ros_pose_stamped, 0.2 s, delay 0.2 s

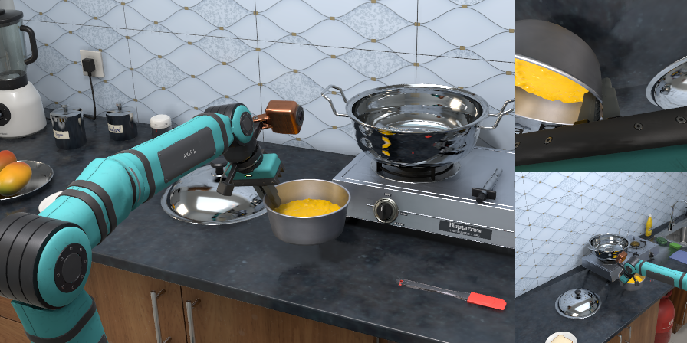R 565 -20 115, 42 -17 -89, -3 98 -20, 5. Camera -748 -767 864, 78 47 -41, 49 -87 -6
pose: {position: {x: 0.5647, y: -0.0198, z: 0.1148}, orientation: {x: -0.034, y: 0.972, z: -0.096, w: 0.213}}
gripper: {position: 0.0053}

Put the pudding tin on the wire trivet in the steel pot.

pose: {position: {x: 0.5753, y: -0.0237, z: 0.2381}, orientation: {x: -0.036, y: 0.970, z: -0.105, w: 0.217}}
gripper: {position: 0.0000}
